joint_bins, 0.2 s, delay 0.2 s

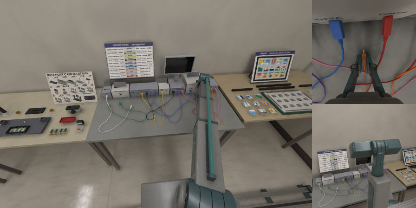R joints 21 86 170 177 1 -84 -20, 809 -293 871, 4 0 -100, -3 -100 0, 11. Torso joints 669. Base. Camera 34 162 1659, 68 -7 -73, -10 -100 0

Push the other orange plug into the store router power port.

127 135 127 127 128 121 129 1 128 128 128 128
